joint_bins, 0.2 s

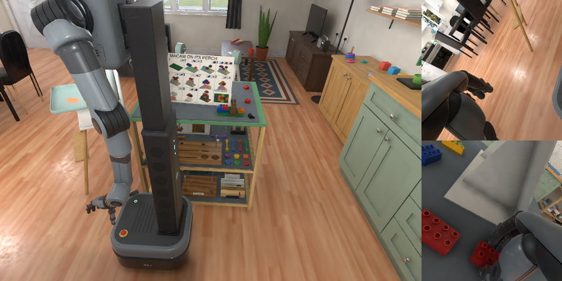R joints -4 86 -76 70 -63 53 -15, 52 -562 827, 1 0 -100, -94 33 -1, 25, tips 16 26 123, 25 67 124, 6 68 125, -13 42 57. L joints -28 23 -46 55 42 30 -40, 112 261 616, 20 14 -97, -85 52 -9, 96, tips 17 13 122, 29 -106 123, 6 -107 125, -18 -107 121. Torso joints 852. Base. Camera -375 911 1520, 3 -81 -59, -100 -5 2

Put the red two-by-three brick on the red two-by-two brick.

128 129 128 130 128 128 128 29 128 128 128 128 128 128 128 128 128 128 128 128 128 128 128 128 128 128 128 255 128 128 128 128 128 128 128 128 128 128 128 128 128 128 128 128
